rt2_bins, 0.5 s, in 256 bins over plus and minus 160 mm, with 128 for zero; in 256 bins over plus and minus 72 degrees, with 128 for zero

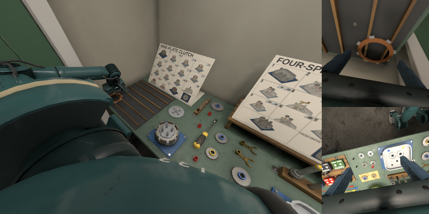R 190 -453 352, 0 0 -100, 0 100 0, 110. L 269 651 54, -2 42 -91, -100 -4 0, 107. Base. Head 44 46. Camera 87 56 503, 50 48 -72, 69 -72 0

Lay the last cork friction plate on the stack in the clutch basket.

0 128 128 128 128 128 128 0 127 139 126 127 128 126 7 128 128 128 128 128
